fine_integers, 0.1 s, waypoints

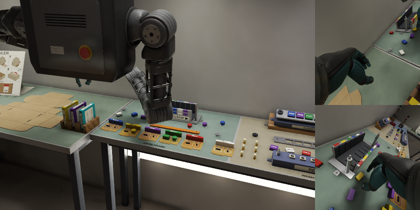R 451 -71 55, 13 13 -98, 17 -98 -11, 26, tips 15 19 124, 15 75 125, 6 44 74, -10 40 66. L 425 326 172, 0 0 -100, -94 35 0, 33, tips 15 -23 125, 24 -71 125, 7 -71 125, -10 -40 66. Base. Camera -816 -567 650, 87 32 -38, 35 -94 0
45087,-7057,5460,-30000,-2426,-2194,2568,1498,1857,12436,1516,7486,12491,621,4363,7405,-997,3970,6573,42454,32613,17187,-17923,25762,-47,3299,1487,-2302,12452,2409,-7104,12521,670,-7098,12475,-995,-4032,6566,0,0,0

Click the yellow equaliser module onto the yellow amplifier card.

46678,-7317,4460,-30161,2190,-2762,2544,1554,1924,12421,1510,7503,12493,588,4367,7384,-999,3969,6583,42482,32569,17260,-17943,25748,-84,3404,1504,-2308,12364,2411,-7098,12523,671,-7189,12476,-998,-4032,6576,4,-13,0
